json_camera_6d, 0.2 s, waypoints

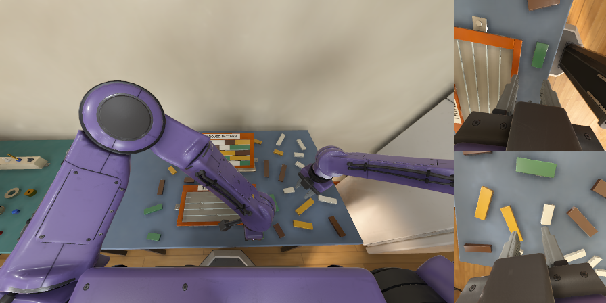R 307 156 610, 0 62 79, -47 -70 54, 40. L 76 278 545, 0 62 78, 2 78 -62, 40. Base. Head 0 52. Camera 666, 0 -62 -78
{"right": {"position": [0.307, 0.156, 0.610], "rotation": [-0.883, 0.368, -0.293, -0.470, -0.695, 0.543], "gripper": 0.040}, "left": {"position": [0.076, 0.278, 0.545], "rotation": [1.000, -0.012, 0.016, 0.019, 0.783, -0.621], "gripper": 0.040}, "base": [0.000, 0.000, 0.000], "head": [0.001, 0.902]}

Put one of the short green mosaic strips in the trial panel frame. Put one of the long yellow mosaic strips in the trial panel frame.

{"right": {"position": [0.333, 0.202, 0.614], "rotation": [-0.843, 0.421, -0.335, -0.538, -0.664, 0.519], "gripper": 0.040}, "left": {"position": [0.110, 0.294, 0.548], "rotation": [1.000, 0.003, -0.007, -0.007, 0.783, -0.621], "gripper": 0.040}, "base": [0.000, 0.000, 0.000], "head": [0.001, 0.902]}
